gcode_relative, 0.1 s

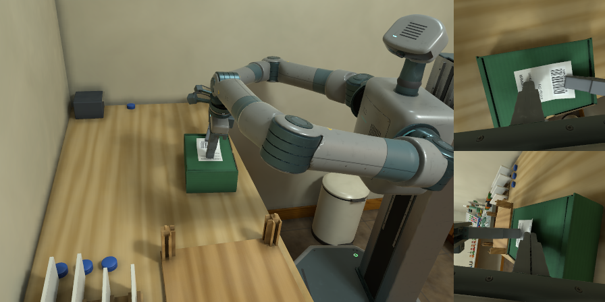R 616 -106 98, 21 87 -44, 4 -45 -89, 0. L 613 -21 93, 12 -21 -97, 4 -98 21, 0. Base. Camera 662 1001 711, -8 -86 -51, -100 6 7

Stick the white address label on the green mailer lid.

T1 G91 G1 X0.0 Y0.0 Z0.0 A0.0 B0.0 C0.0 S14.2
